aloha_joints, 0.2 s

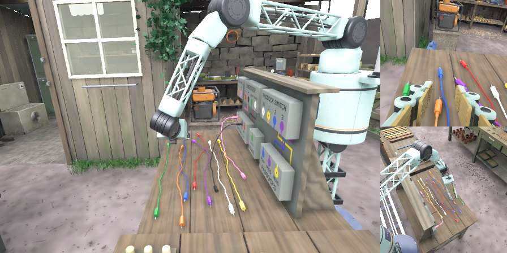R joints -23 79 72 -50 78 -26, 835 71 85, -11 -86 -49, -99 12 1, 44. Torso joints 331. Camera 756 1141 494, 2 -95 -32, -100 -1 -4
[-0.407, 1.377, 1.251, -0.873, 1.357, -0.457, 0.25, 0.331]

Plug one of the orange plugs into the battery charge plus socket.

[-0.413, 1.400, 1.237, -0.891, 1.339, -0.449, 0.25, 0.331]
